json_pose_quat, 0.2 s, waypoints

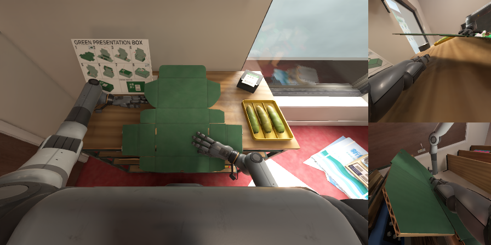R 369 -121 761, 67 37 -65, 10 81 57, 28, tips 57 104 74, 33 143 96, 6 153 101, -22 144 96. L 572 291 788, -11 -42 -90, -34 87 -37, 28, tips 58 -103 74, 33 -143 96, 6 -153 102, -22 -144 97. Base. Head 0 58. Camera 118 1 1390, 53 0 -85, 0 -100 0
{"right": {"position": [0.369, -0.121, 0.761], "rotation": [0.327, 0.155, 0.894, 0.264], "gripper": 0.028, "thumb": [0.057, 0.104, 0.074], "index": [0.033, 0.143, 0.096], "middle": [0.006, 0.153, 0.101], "ring": [-0.022, 0.144, 0.096]}, "left": {"position": [0.572, 0.291, 0.788], "rotation": [0.088, 0.157, -0.962, 0.206], "gripper": 0.028, "thumb": [0.058, -0.103, 0.074], "index": [0.033, -0.143, 0.096], "middle": [0.006, -0.153, 0.102], "ring": [-0.022, -0.144, 0.097]}, "base": [0.000, 0.000, 0.000], "head": [0.000, 1.014]}

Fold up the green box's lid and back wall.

{"right": {"position": [0.369, -0.121, 0.758], "rotation": [0.324, 0.157, 0.896, 0.262], "thumb": [0.061, 0.102, 0.074], "index": [0.033, 0.142, 0.097], "middle": [0.006, 0.152, 0.102], "ring": [-0.022, 0.145, 0.095]}, "left": {"position": [0.576, 0.239, 0.787], "rotation": [0.088, 0.164, -0.961, 0.205], "middle": [0.006, -0.153, 0.101]}, "head": [0.002, 1.013]}
